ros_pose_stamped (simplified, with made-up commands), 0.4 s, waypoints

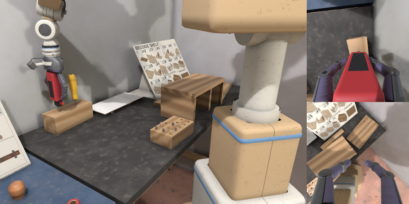R 415 -141 355, 38 0 -93, 0 -100 0, 34, tips 0 -26 146, 0 25 147. L 334 600 138, 0 0 -100, 74 67 0, 46, tips 0 31 146, 0 -32 146. Base. Camera -561 410 430, 92 -18 -36, -19 -98 0
right_pose: {position: {x: 0.4148, y: -0.1407, z: 0.3549}, orientation: {x: 0.981, y: 0.001, z: 0.192, w: 0.000}}
right_gripper: {position: 0.0340}
right_thumb: {thumb_x: 0.0000, thumb_y: -0.0256, thumb_z: 0.1458}
right_index: {index_x: 0.0000, index_y: 0.0251, index_z: 0.1469}
left_pose: {position: {x: 0.3339, y: 0.6003, z: 0.1377}, orientation: {x: -0.407, y: -0.913, z: 0.001, w: 0.001}}
left_gripper: {position: 0.0463}
left_thumb: {thumb_x: 0.0000, thumb_y: 0.0313, thumb_z: 0.1463}
left_index: {index_x: 0.0000, index_y: -0.0316, index_z: 0.1465}
base: {forward: 0.0000, left: 0.0000, turn_left: 0.000}

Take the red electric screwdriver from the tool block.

right_pose: {position: {x: 0.4147, y: -0.1407, z: 0.3550}, orientation: {x: 0.981, y: 0.001, z: 0.193, w: 0.000}}
right_thumb: {thumb_x: 0.0000, thumb_y: -0.0255, thumb_z: 0.1458}
right_index: {index_x: 0.0000, index_y: 0.0250, index_z: 0.1470}
left_pose: {position: {x: 0.3338, y: 0.6004, z: 0.1376}, orientation: {x: -0.407, y: -0.913, z: 0.001, w: 0.001}}
left_gripper: {position: 0.0332}
left_thumb: {thumb_x: 0.0000, thumb_y: 0.0263, thumb_z: 0.1454}
left_index: {index_x: 0.0000, index_y: -0.0190, index_z: 0.1455}
base: {forward: 0.0001, left: 0.0001, turn_left: 0.000}
